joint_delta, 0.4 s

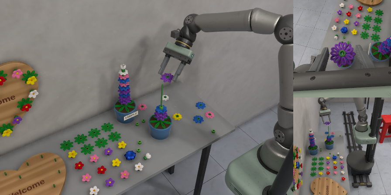R joints 10 16 28 97 39 74 77, 457 263 306, -22 67 -71, 95 32 0, 57. Torso joints 400. Camera -311 879 1050, 62 -42 -66, -55 -83 1

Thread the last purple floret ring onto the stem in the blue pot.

R471495511506507469530494
